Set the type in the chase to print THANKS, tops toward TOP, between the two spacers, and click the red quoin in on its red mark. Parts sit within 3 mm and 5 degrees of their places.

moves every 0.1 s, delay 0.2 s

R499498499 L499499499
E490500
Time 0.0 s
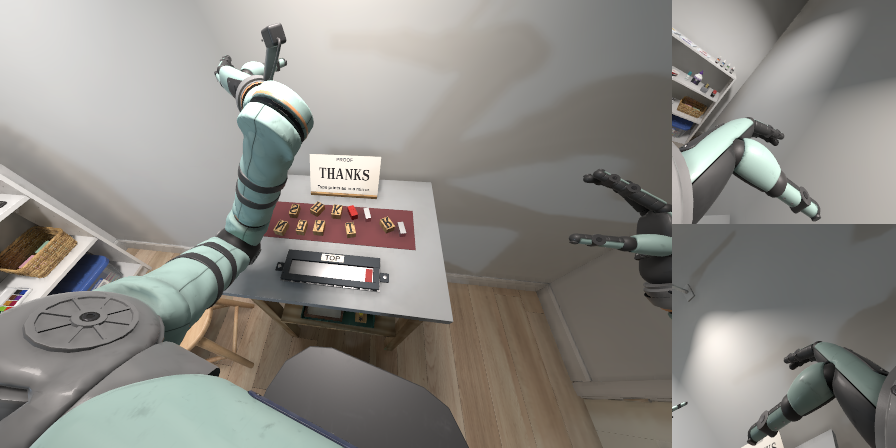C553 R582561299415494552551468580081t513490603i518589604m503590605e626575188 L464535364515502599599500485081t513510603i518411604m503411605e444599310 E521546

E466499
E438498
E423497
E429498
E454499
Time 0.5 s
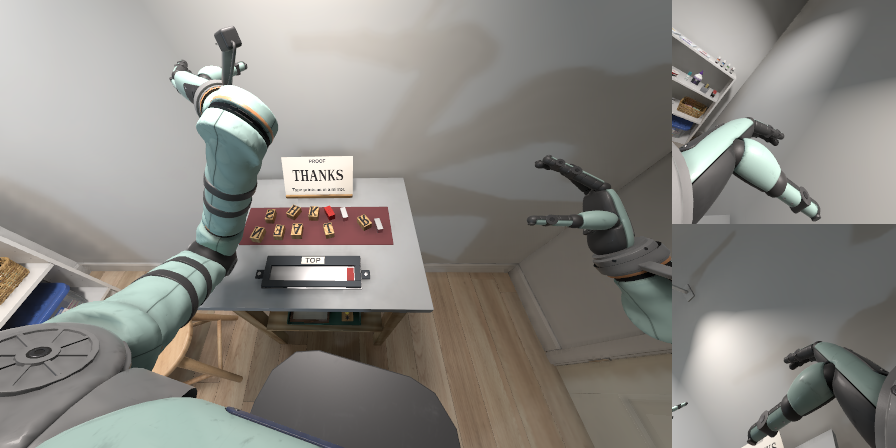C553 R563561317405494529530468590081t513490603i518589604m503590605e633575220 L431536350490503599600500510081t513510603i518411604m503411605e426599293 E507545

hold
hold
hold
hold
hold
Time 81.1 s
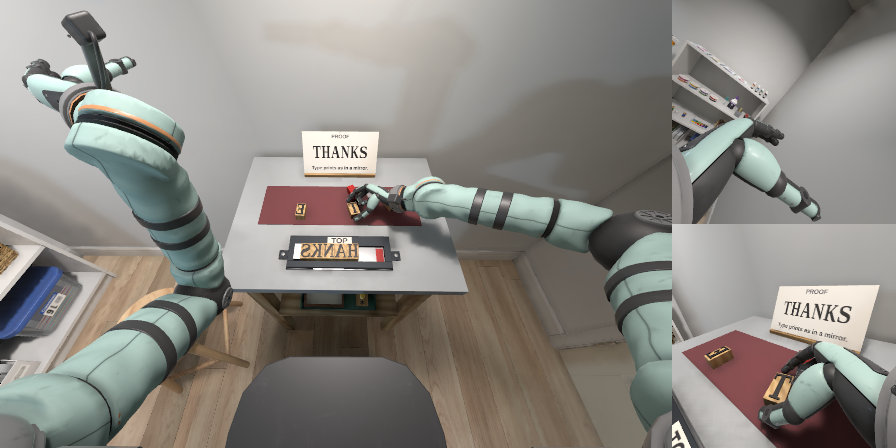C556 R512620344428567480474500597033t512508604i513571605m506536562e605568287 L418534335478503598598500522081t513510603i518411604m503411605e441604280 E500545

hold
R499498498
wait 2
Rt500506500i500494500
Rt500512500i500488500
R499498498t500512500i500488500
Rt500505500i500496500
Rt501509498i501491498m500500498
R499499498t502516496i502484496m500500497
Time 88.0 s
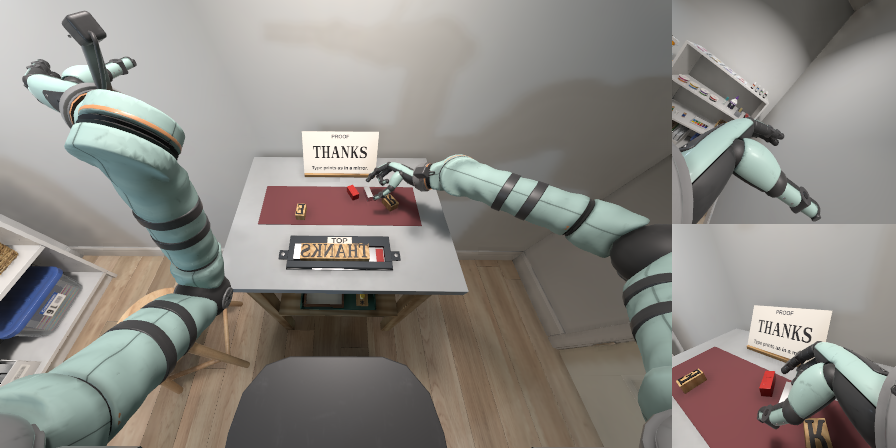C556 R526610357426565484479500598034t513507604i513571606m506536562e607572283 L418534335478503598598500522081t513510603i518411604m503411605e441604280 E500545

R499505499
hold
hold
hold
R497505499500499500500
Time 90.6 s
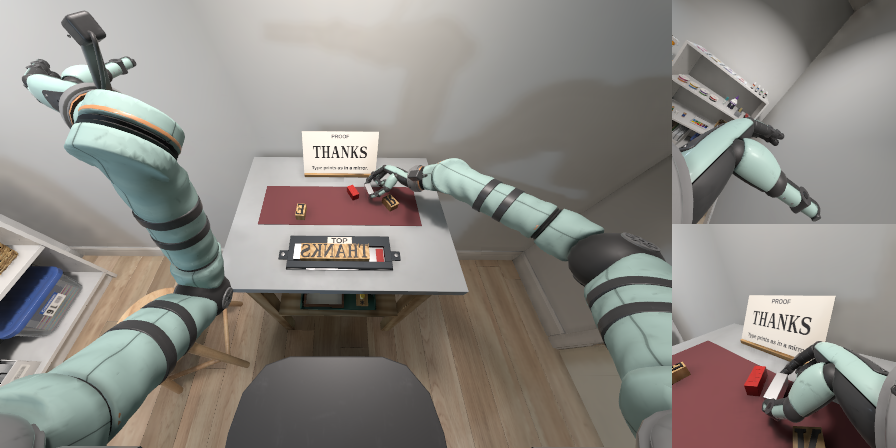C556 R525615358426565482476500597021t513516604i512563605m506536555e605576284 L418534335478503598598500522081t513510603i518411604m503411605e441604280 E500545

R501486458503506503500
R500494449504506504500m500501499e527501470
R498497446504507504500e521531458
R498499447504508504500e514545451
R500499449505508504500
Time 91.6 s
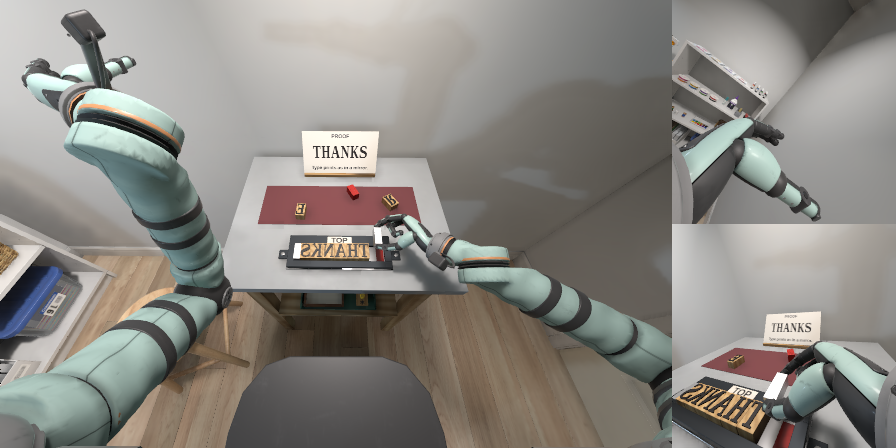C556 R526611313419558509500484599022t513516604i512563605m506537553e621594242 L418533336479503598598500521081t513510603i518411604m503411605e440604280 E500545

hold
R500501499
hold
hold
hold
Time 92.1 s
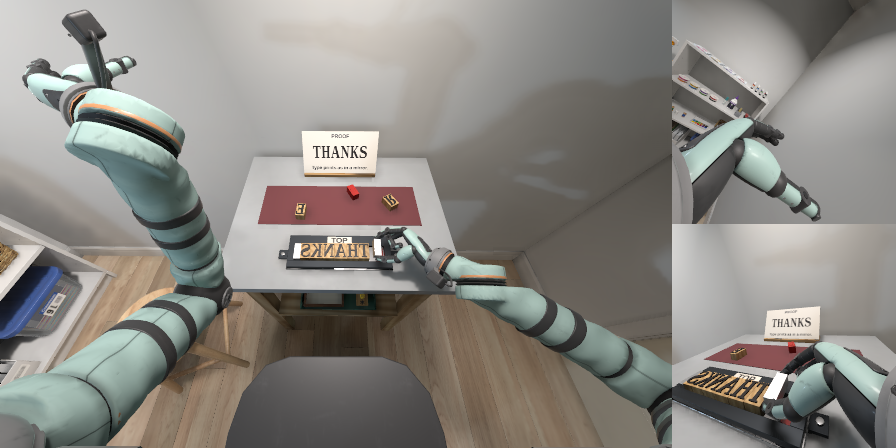C556 R526614311419557509500484599022t513516604i512563605m506537553e620596239 L418533336478503598598500522081t513510603i518411604m503411605e440604280 E500545

hold
R500498500
hold
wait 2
R498503499500501499500
R496507499
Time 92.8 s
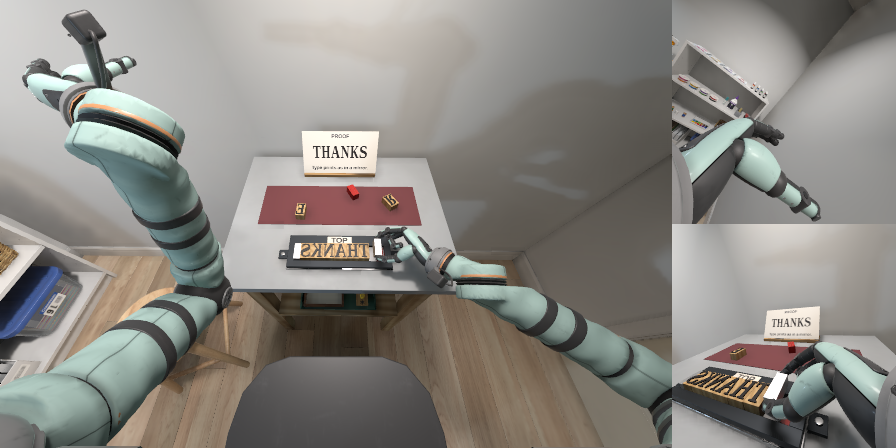C556 R526614311419557509500484599022t513516604i512563605m506537553e621596239 L418533336478503598598500522081t513510603i518411604m503411605e440604280 E500545

R496507499t500518496
R498504498
R499502497
R499501496498500500500
R499500498495500499500
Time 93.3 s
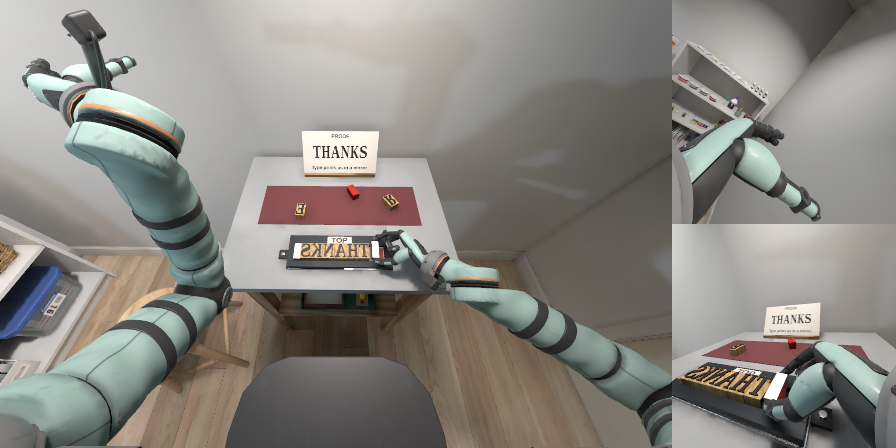C556 R525618311419558510501484599022t511516604i512563605m506537553e619598238 L418533336478503598598500522081t513510603i518411604m503411605e441604280 E500545

R499500500492500498500
R498501501491501496500
R496501501492500494500
R495500501495500495500
R495500501498500497500
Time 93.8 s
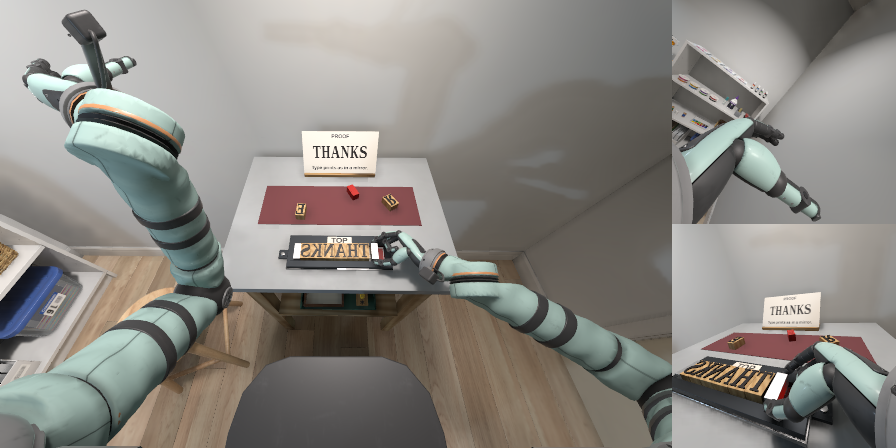C556 R524619311423563502501498600021t512516604i512563605m506537553e619596245 L418533336478503598598500522081t513510603i518411604m503411605e440604280 E500545

hold
hold
R499499499
hold
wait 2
R499498499
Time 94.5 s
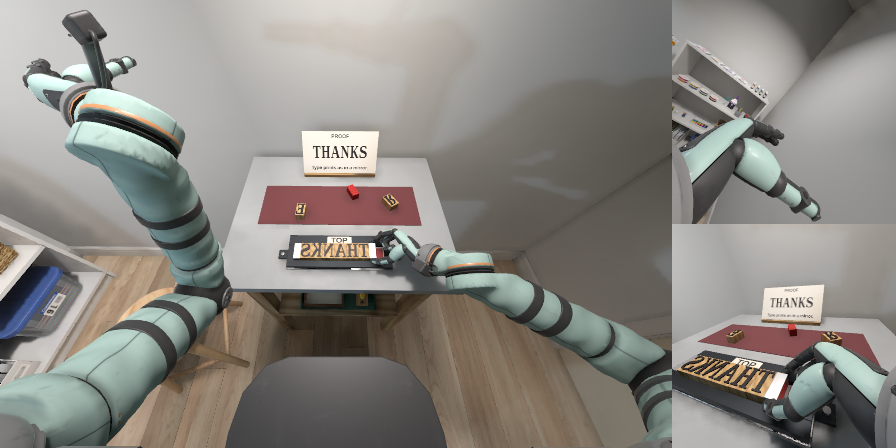C556 R523619311424565501501500600022t512516604i512563605m506537553e618595247 L418533336478503598598500522081t513510603i518411604m503411605e440604280 E500545

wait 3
Rt501517497
Rt500508499i501491499
Rt501500500i500501500
R499499499t500499500
Rt500499500i500501500
Rt500498500i500502500
Rt500497500i500503500
Rt500492500i500507500m500499504
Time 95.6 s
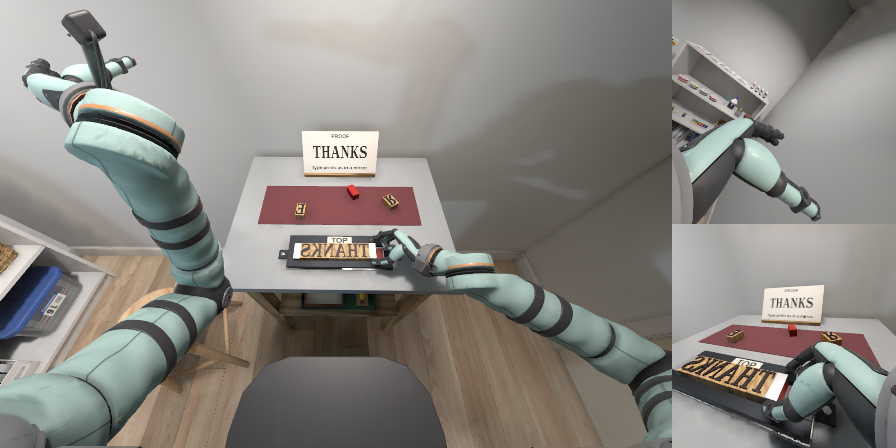C556 R523619311424565501501500600026t512514604i512566605m506537553e618596246 L418533336478503598598500522081t513510603i518411604m503411605e440604280 E500545

Rt501492500i501505500m500499506
Rt501492500m500499506
Rt501498500m500500505
R499494499t500501500m500500504
R499486500
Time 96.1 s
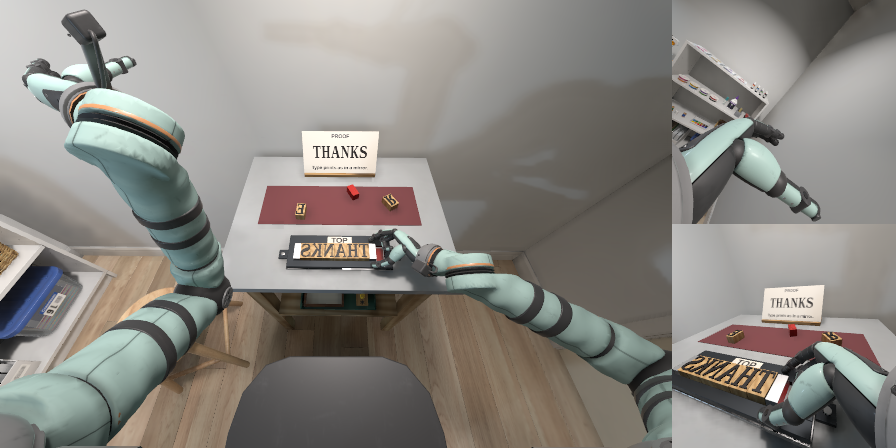C556 R523619311424565501501500600036t513505604i513571606m506536560e618596246 L418533336478503598598500522081t513510603i518411604m503411605e440604280 E500545

R498480507
R496475519500498500500
R494480532500493500500
R492489543500489500500
R492495548500486500500
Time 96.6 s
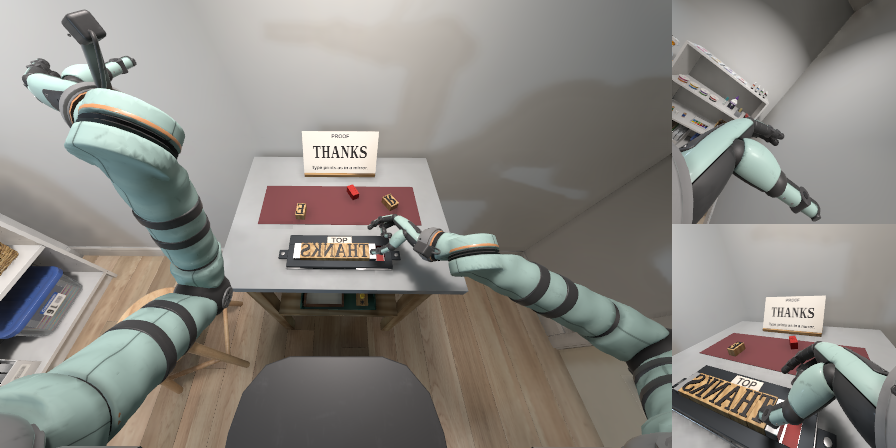C556 R522610319424565497496500600034t513507604i513572606m506536562e618589258 L418533336478503598598500522081t513510603i518411604m503411605e440604280 E500545

R493497549500486500500
R494497550500486500500e477478542
R493498551501486500500e467495537
R492500548501488500500
R492504543500490500500
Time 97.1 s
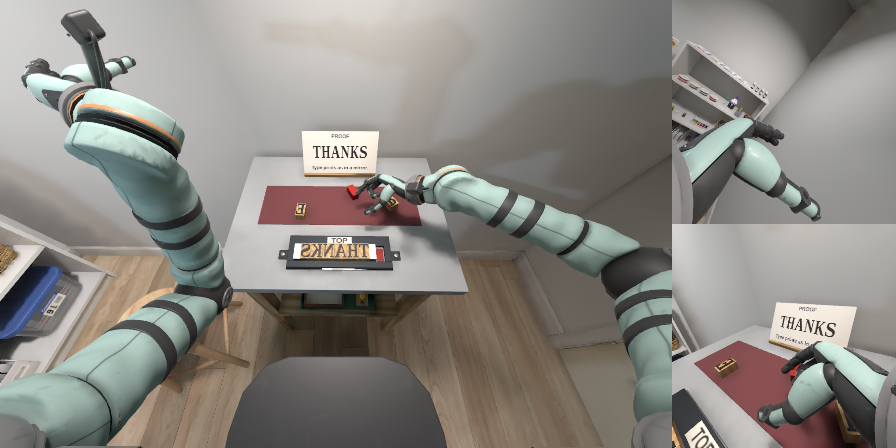C556 R517609349428565475467500595034t513507604i513572606m506536562e608576281 L418533335478503598598500522081t513510603i518411604m503411605e441604280 E500545

R494510530500493500500
R497515514501497500500
R499512504
hold
hold
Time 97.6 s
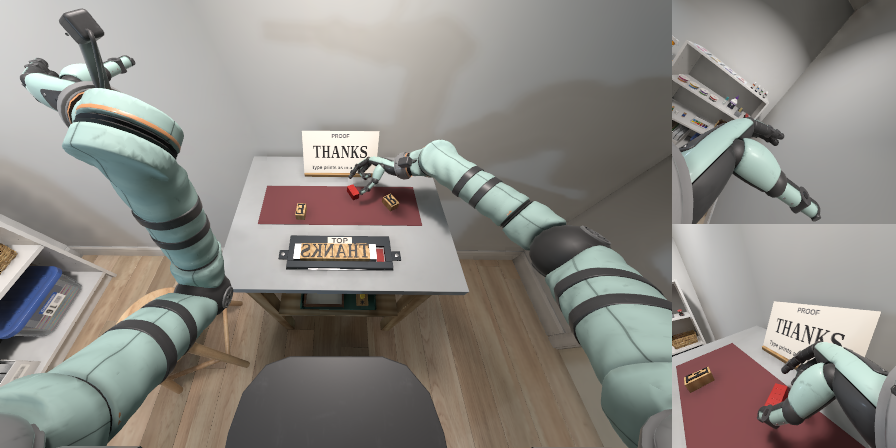C556 R516614360430565469459500591034t513507604i513572605m506536562e592581289 L418533335478503598598500522081t513510603i518411604m503411605e441604280 E500545

R499499498
hold
R498503499500499500500
R496508499500498501500
R496510498500498501500
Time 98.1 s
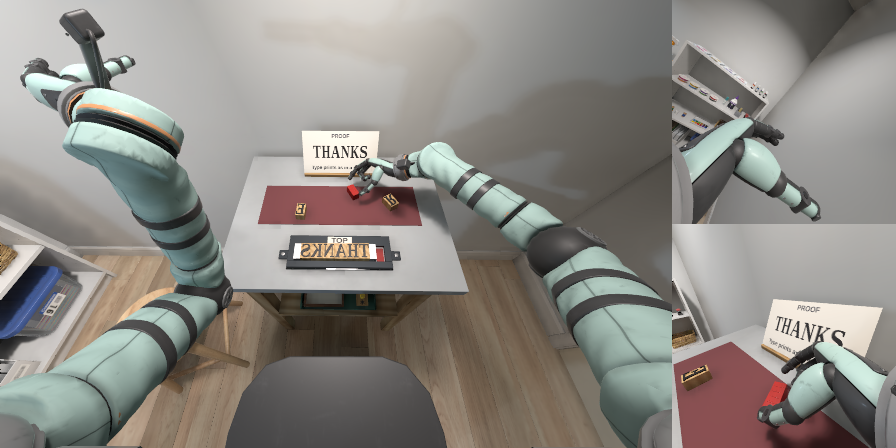C556 R515615360431565469459500591034t513507604i513572605m506536562e592582289 L418533335478503598598500522081t513510603i518411604m503411605e441604280 E500545

R498510498
R499506499
R500501499
hold
hold
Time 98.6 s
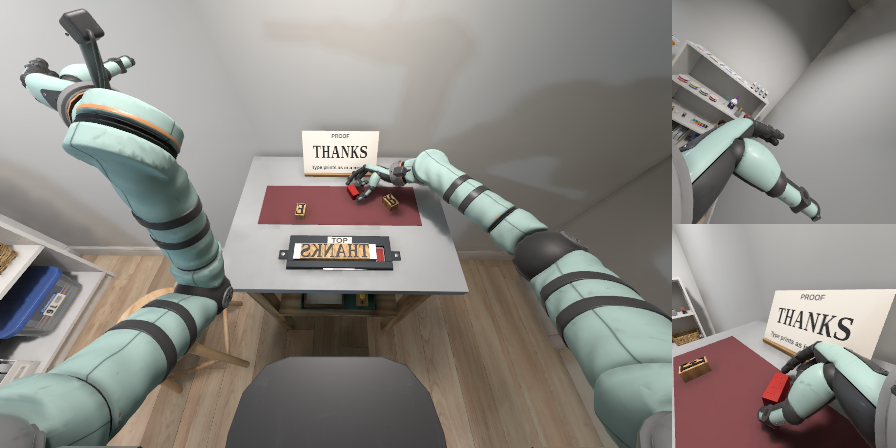C556 R514620360431564467457500590034t513507604i513572605m506536562e589585289 L418533335478503598598500522081t513510603i518411604m503411605e441604280 E500545

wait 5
Rt500503500i500497500
Rt500509500i500492500
Rt500512500i500488500
R500498498t500504500i500494500
Rt500505499i500495499m500500499
Rt500511498i501489498m500500498
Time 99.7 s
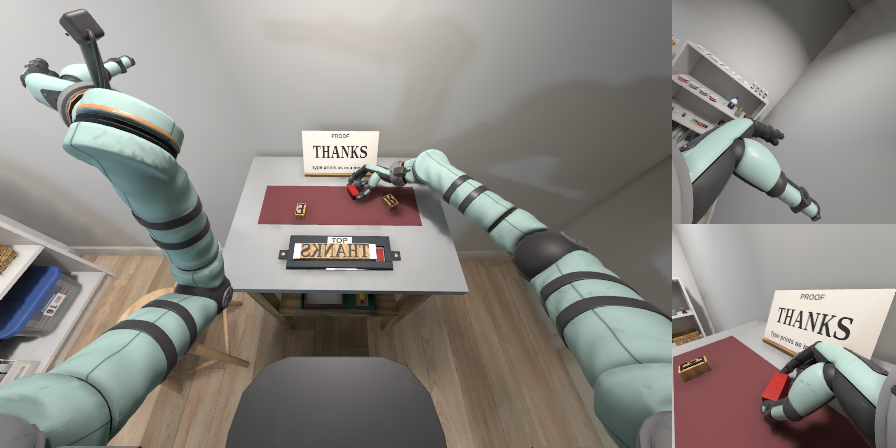C556 R514620360431564467457500590023t513514605i513564606m506536562e589585289 L418533335478503598598500522081t513510603i518411604m503411605e441604280 E500545

Rt501518496i502484496m500500497
Rm500500497
Rt502518496i502482496m500500497
R499497499m500500497
R499494499
R500487499m500500497
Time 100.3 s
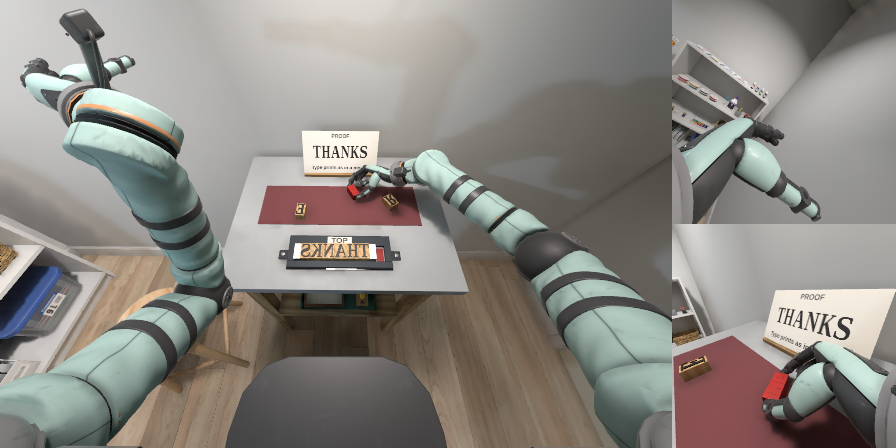C556 R514620360431564467457500590021t513516604i513563605m506536558e589585289 L418533335478503598598500522081t513510603i518411604m503411605e441604280 E500545

R501480496
R505475485500502500500
R509474473501505500500m500501498
R513483461503509501500
R515493452504513501500
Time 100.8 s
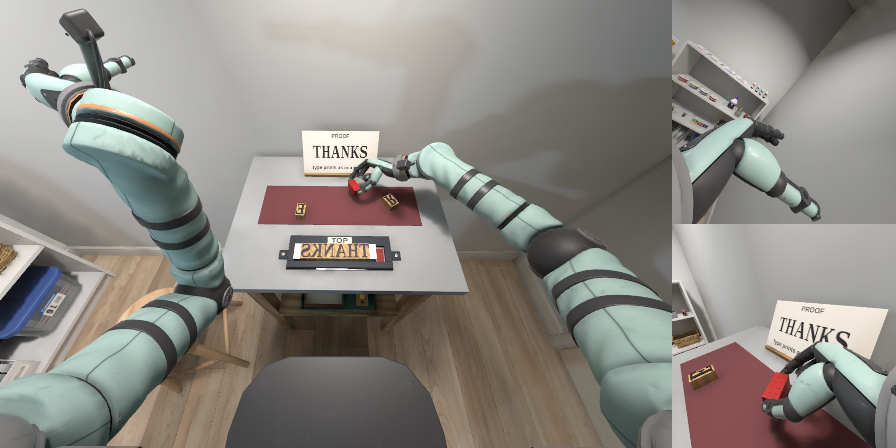C556 R516610354430565471461499592021t513516604i513563605m506537554e600580286 L418533335478503598598500522081t513510603i518411604m503411605e441604280 E500545

R516497447504514502500
R514498445505513502500
R512499445505513502500
R513499448505514502500
R514502453504512501500
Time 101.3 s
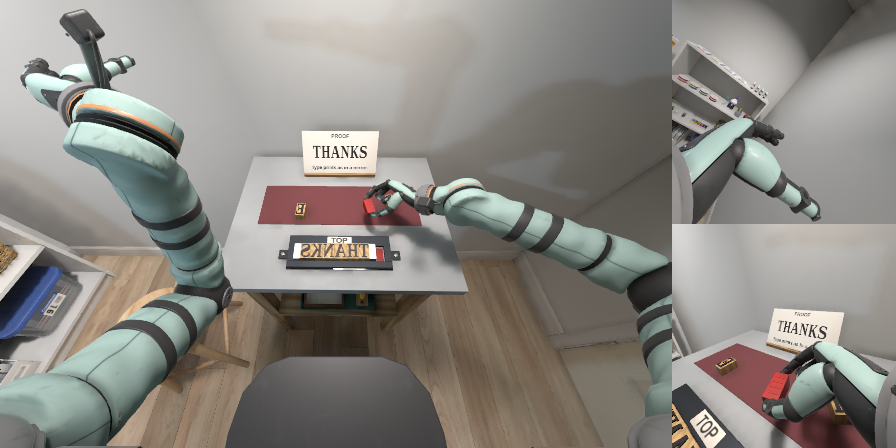C556 R524608328424564496486489598022t513516604i513563605m506537553e621581262 L418533335479503598598500521081t513510603i518411604m503411605e440604280 E500545

R512505460503510500500
R507510474502506500500
R503513487
R501509495
hold
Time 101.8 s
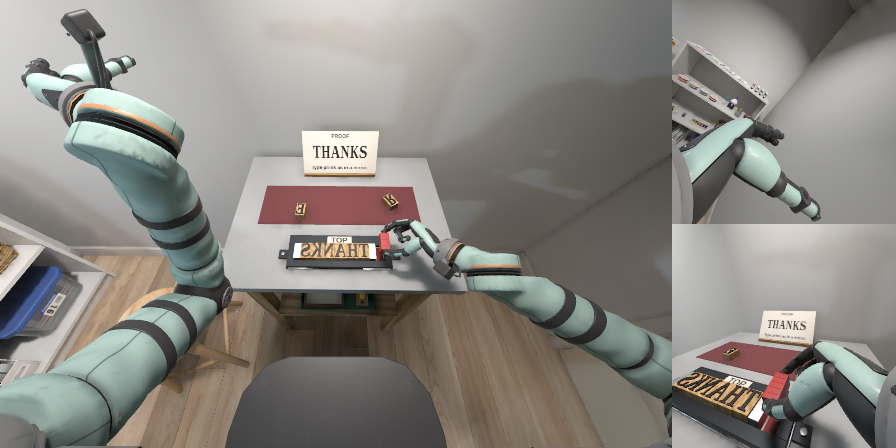C556 R530611311424564511501484599022t513516604i513563605m506537553e622593239 L418533336479503598598500522081t513510603i518411604m503411605e440604280 E500545

hold
hold
R497502499
R495506499
R494504499
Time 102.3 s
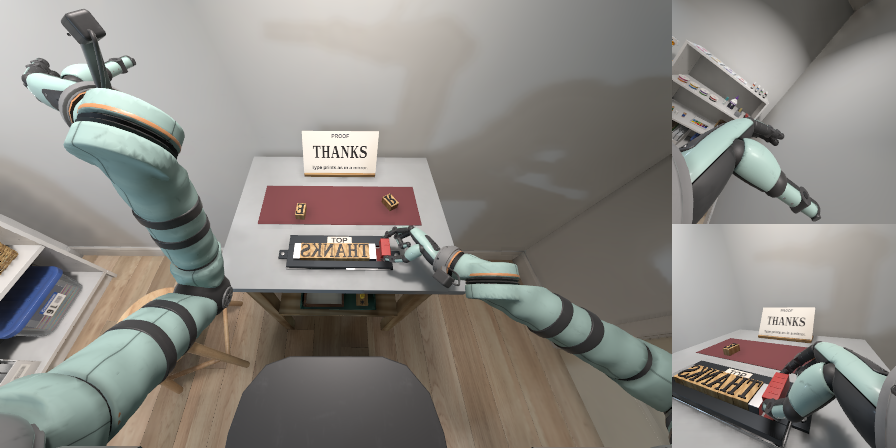C556 R530613311424564510500484599022t513516604i513563605m506537553e622594238 L418533336478503598598500522081t513510603i518411604m503411605e440604280 E500545

R495501499
R497501499
R499503499
R500503497
R499501496498500500500
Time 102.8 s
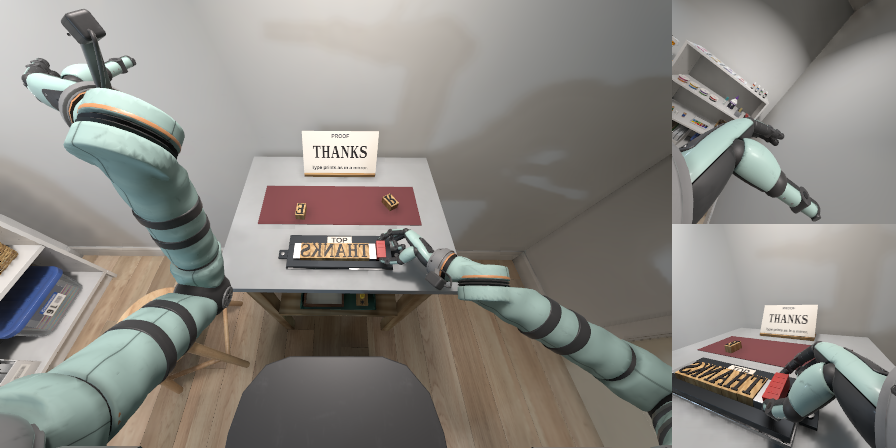C556 R528616310424564510500484599022t513516604i513563605m506537553e620596238 L418533336478503598598500522081t513510603i518411604m503411605e441604280 E500545

R499500498495500500500
R500501500492500500500
R500502501491500500500
R500502502492500500500
R500501501495500500500
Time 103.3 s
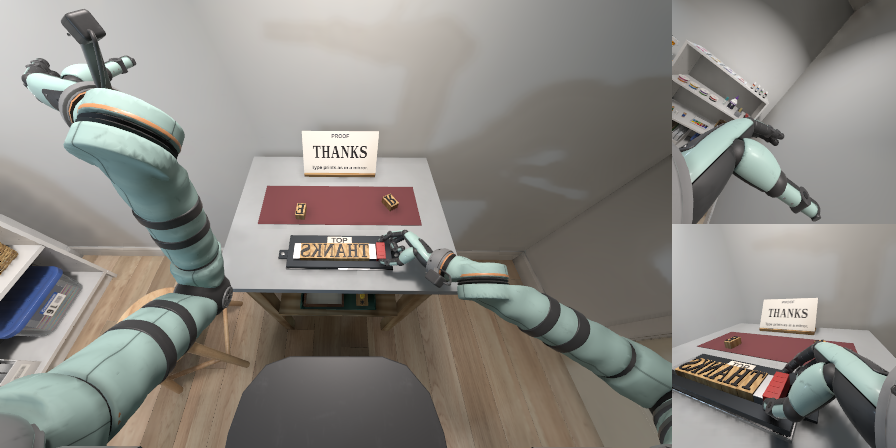C556 R528618310424564505501493600021t513517604i512564605m506537553e621594241 L418533335478503598598500522081t513510603i518411604m503411605e441604280 E500545

R500500499498500500500
hold
hold
hold
hold
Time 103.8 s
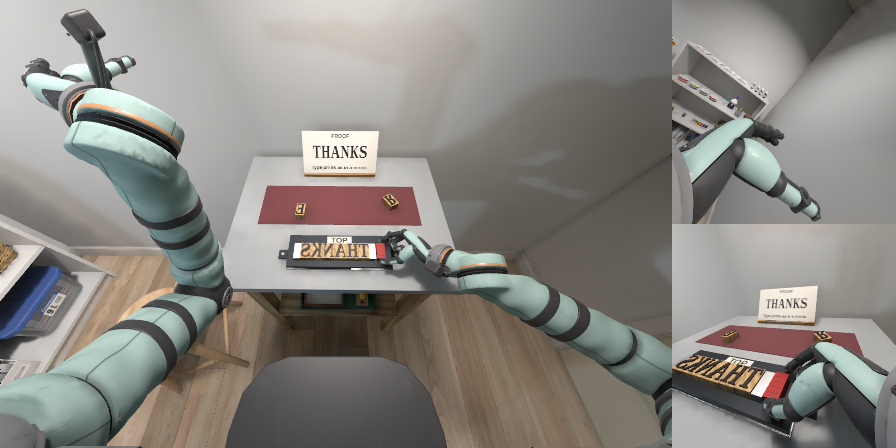C556 R528619311423564501501499600021t513517604i512563605m506537553e622593243 L418533335478503598598500522081t513510603i518411604m503411605e440604280 E500545

hold
hold
R498499499
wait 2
Rt500513498i502485497
Rt500504499i501495499
Rt500499500i500501500
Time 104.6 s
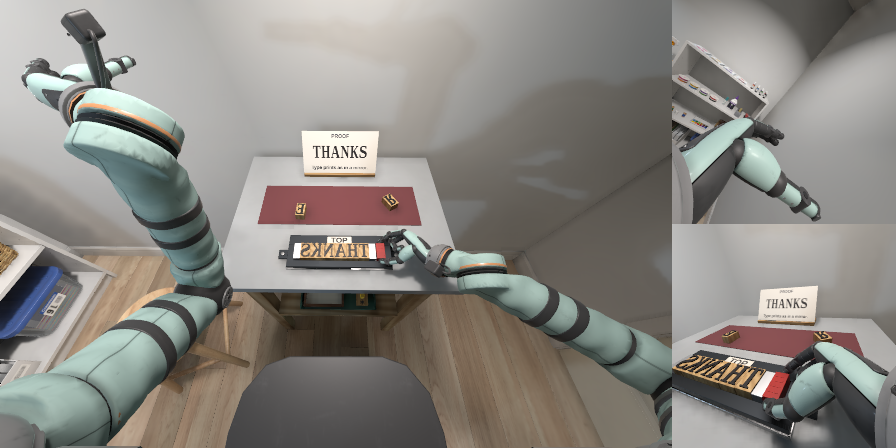C556 R528619311423564501501499600021t513516604i512563605m506537553e621593243 L418533336478503598598500522081t513510603i518411604m503411605e440604280 E500545

R499499499i500501500
Rt501498500i500502500
Ri500502500
Rt500494500i500505500m500500501
Rt500493500i500505500m500499505
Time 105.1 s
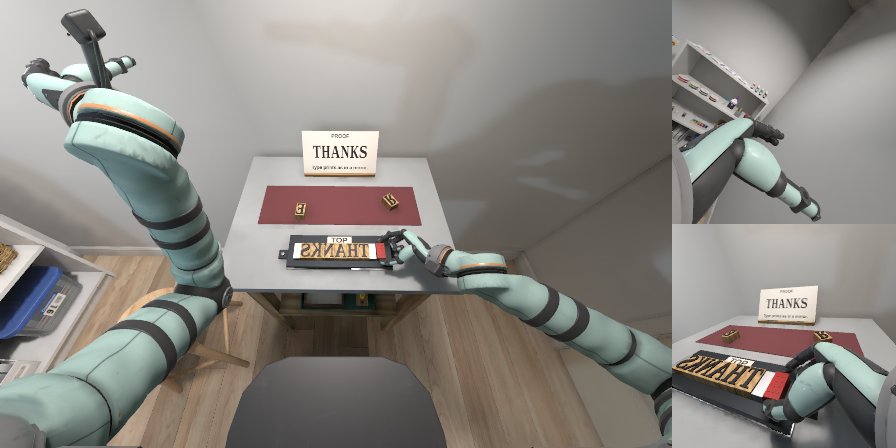C556 R528619311423564501501499600025t513514604i513566605m506537553e621593243 L418533335478503598598500522081t513510603i518411604m503411605e440604280 E500545

Rt500495500m500500505
Rm500500505
R500497499m500500505
R500492499
R499488498
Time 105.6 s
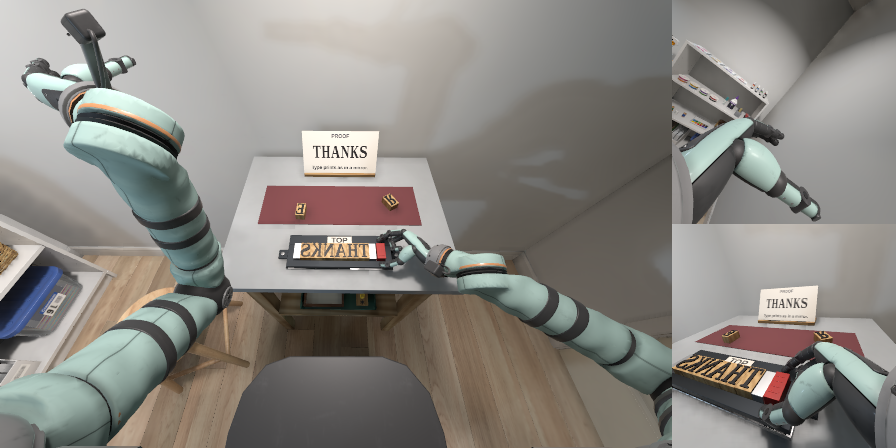C556 R528619311423564501501499600033t513508604i513571605m506537559e622593243 L418533335478503598598500522081t513510603i518411604m503411605e441604280 E500545

R500487495500500499500
R500488490
R501492485500500498500
R501497483
R500502485499500499500
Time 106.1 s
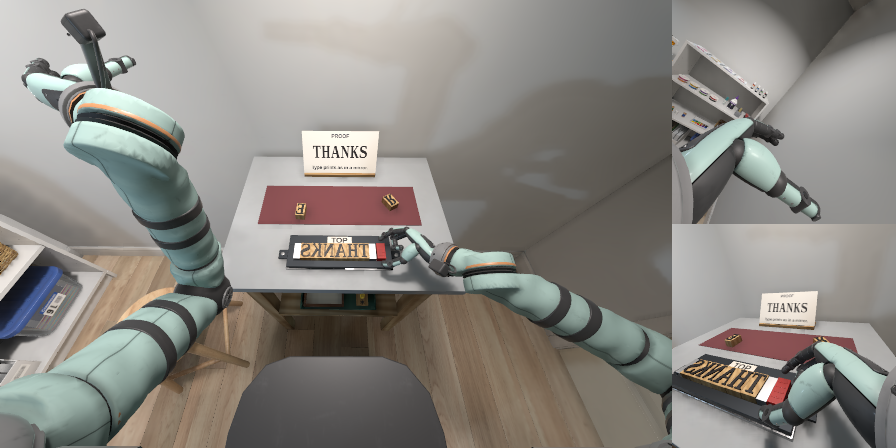C556 R529613307425566501501500600034t513508604i513571605m506537562e623590242 L418533335478503598598500522081t513510603i518411604m503411605e441604280 E500545

R500505489
R500506495500500499500
R500506498
R500505499
R499507499i499500500
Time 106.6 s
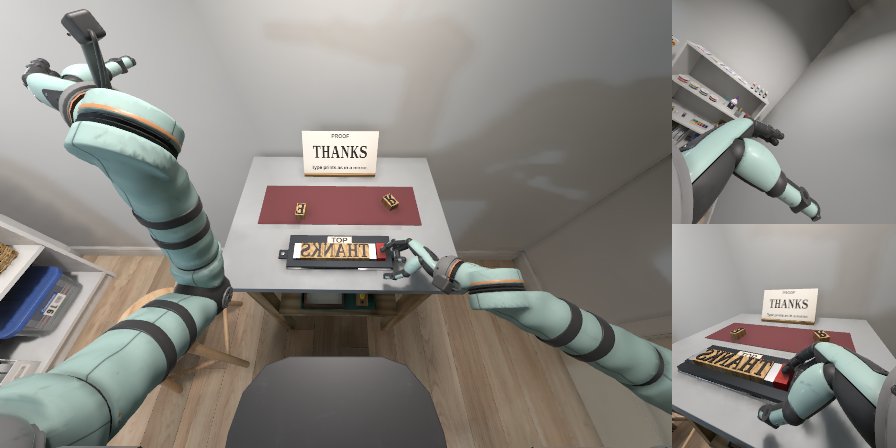C556 R529616302426567501501500600034t513508604i514571605m506537562e624592238 L418533336478503598598500522081t513510603i518411604m503411605e440604280 E500545

R499509500
R499510500
R498511500
R498512500i495499500
Ri494498500
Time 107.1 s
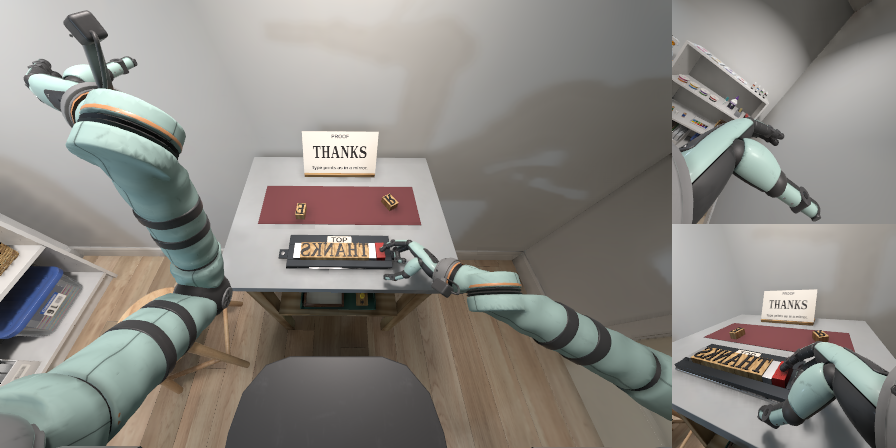C555 R530617303425566503501497600034t513508604i518572605m506537562e623593237 L418533336478502598598500522081t513510603i518411604m503411605e440604281 E500545

Ri492496500
Ri492495500
Ri491495500
R498509500i491494500
R498506500i490493500
R498503500i490493500
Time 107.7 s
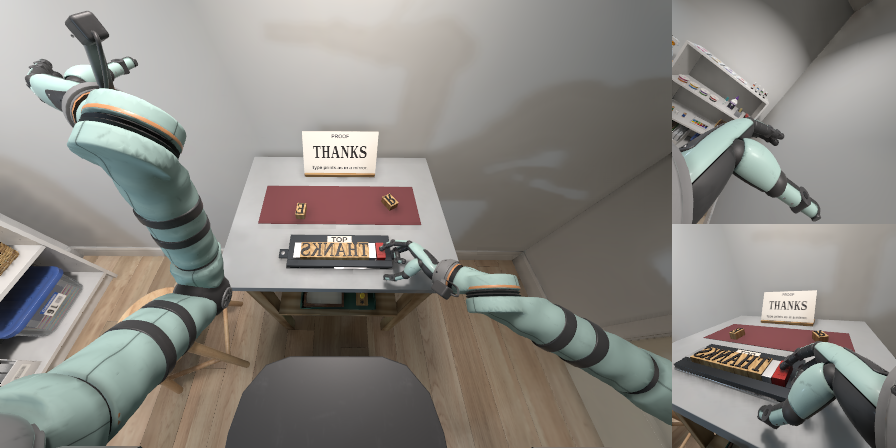C555 R530618303425566503501496600035t513508604i518574605m506537562e623593236 L418534336478503598598500522081t513510603i518411604m503411605e440604281 E500545

R499500500i490492500
R499498500
R500495503i492493499
R500494506
R499495511i496497498
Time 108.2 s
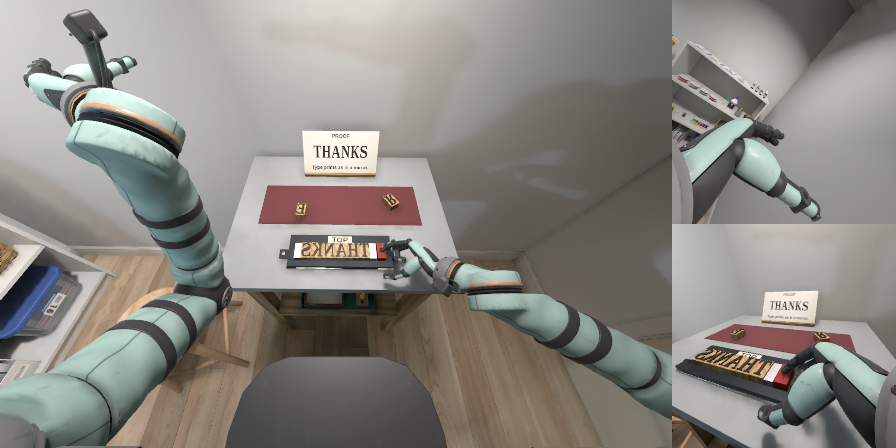C556 R529615303425567502501498600033t513508604i511570606m506537562e624592238 L418534336478503598598500522081t513510603i518411604m503411605e441604280 E500545

R498497515i500503499
R498502514i501504499
R498506511i502504500
R499509506
R500510501
